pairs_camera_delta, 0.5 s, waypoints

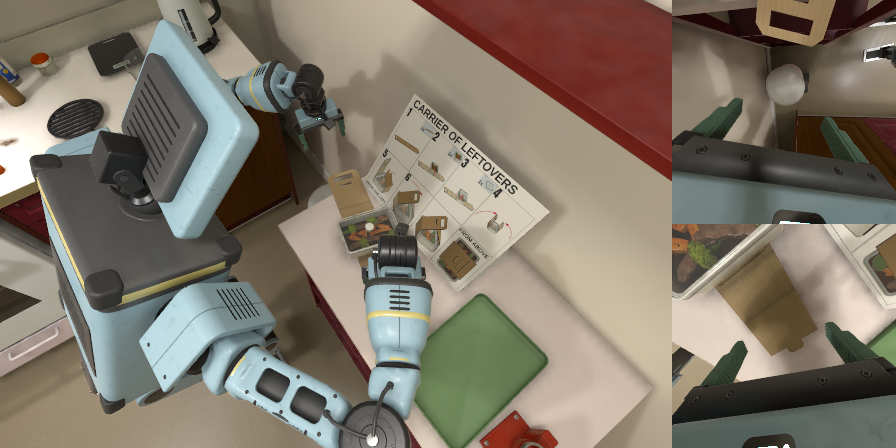R 137 141 841, 10 41 91, 99 -2 -10, 110. L -37 -264 1055, 16 45 88, -94 34 0, 110. Base. Camera 868, -4 -49 -87

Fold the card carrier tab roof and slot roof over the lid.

R: position x=+11 y=+44 z=+14 rotation rx=-5.6 ry=-11.0 rz=-14.5 | L: position x=+56 y=+95 z=-5 rotation rx=-2.1 ry=-5.9 rz=+2.9
